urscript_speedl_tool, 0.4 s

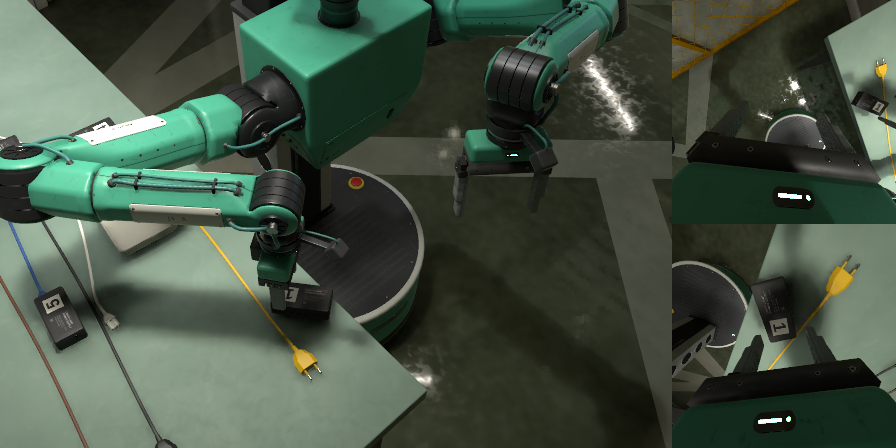R -74 925 583, 0 100 -1, -19 -1 -98, 63. L 246 767 625, 2 98 -20, -100 0 -7, 101. Camera 994, 1 79 61, 100 -1 0

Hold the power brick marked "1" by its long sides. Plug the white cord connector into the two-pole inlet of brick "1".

speedl(in_tool([-0.035, 0.010, 0.000, 0.01, 0.01, 0.08]), a=5) # right
rq_move(108) # right
speedl(in_tool([0.003, 0.019, 0.010, -0.02, 0.04, 0.14]), a=5) # left
rq_move(21) # left
